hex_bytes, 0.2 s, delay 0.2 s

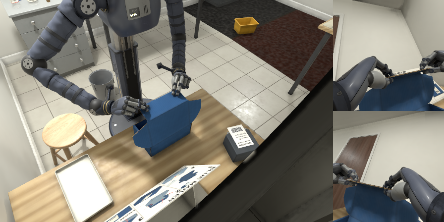R -76 650 566, 95 29 -10, 24 -91 -34, 0, tips 14 38 124, 24 50 125, 5 53 126, -10 43 56, -22 42 50. L 47 651 654, -19 30 -94, -25 91 34, 0, tips 14 -39 125, 24 -51 125, 6 -55 125, -10 -43 56, -22 -42 51. Base. Camera 1665, 1 76 65, 100 -1 0

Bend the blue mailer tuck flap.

7E477F81C7DA7FF7D1EC58057D68038018288027F98318048008008008008008007E887E819838809830EE68028278028017DB8038067D8803800800800800800800800800800
